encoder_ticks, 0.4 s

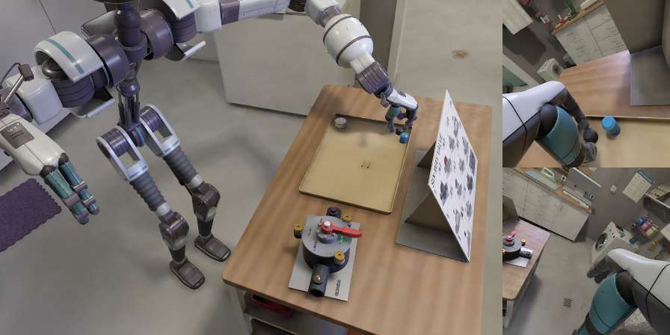R joints 104 94 -43 126 -88 87 -146, 496 -455 1293, 0 0 -100, 100 0 0, 119, tips 21 -14 152, 30 130 154, 6 130 155. L joints 109 70 -109 94 45 -63 94, 729 584 835, 0 0 -100, -63 -77 0, 15, tips 22 -33 152, 23 -82 154, 9 -54 89. Torso joints 465. Base. Camera 1124 -569 1795, -52 49 -69, 76 64 -12
3227,3120,1560,3487,1046,3043,382,119,21,-14,152,30,130,154,6,130,155,3288,2842,811,3118,2563,1330,3119,15,22,-33,152,23,-82,154,9,-54,89,465,0,0,2048

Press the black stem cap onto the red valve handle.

3227,3120,1560,3487,1046,3043,382,119,21,-14,152,30,130,154,6,130,155,3277,2836,812,3104,2558,1342,3122,22,22,-29,153,23,-88,155,9,-54,93,465,0,0,2048
